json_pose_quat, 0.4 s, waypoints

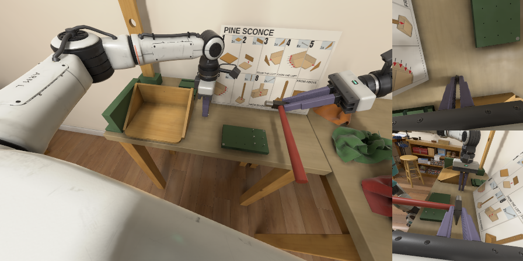R 566 -144 120, -12 86 -50, 99 14 0, 20. L 544 130 12, 0 0 -100, -99 -16 0, 10. Base. Head 20 52. Camera 140 26 414, 58 21 -79, 34 -94 0
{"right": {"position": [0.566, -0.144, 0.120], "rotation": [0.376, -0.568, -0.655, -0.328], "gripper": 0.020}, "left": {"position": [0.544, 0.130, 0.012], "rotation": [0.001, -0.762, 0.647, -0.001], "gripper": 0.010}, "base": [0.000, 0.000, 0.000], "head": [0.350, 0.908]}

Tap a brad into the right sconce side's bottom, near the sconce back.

{"right": {"rotation": [0.379, -0.569, -0.653, -0.326], "gripper": 0.000}, "left": {"position": [0.544, 0.130, 0.010], "gripper": 0.000}, "head": [0.348, 0.908]}
